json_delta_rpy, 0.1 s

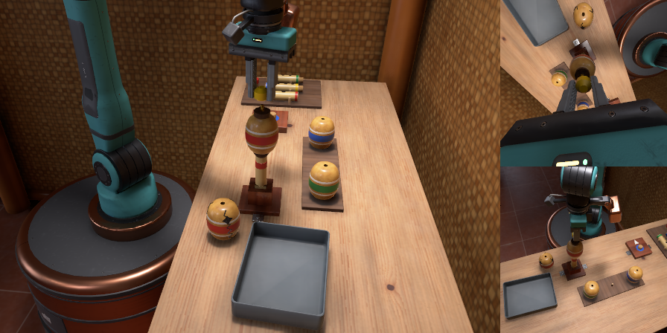R 413 -388 265, 0 0 -100, -86 52 0, 27. Camera 280 -1140 616, 12 82 -56, 99 -15 0

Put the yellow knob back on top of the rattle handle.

{"arm": {"position": {"x": -0.3, "y": 0.0, "z": 0.0}, "grip": 0.00}}
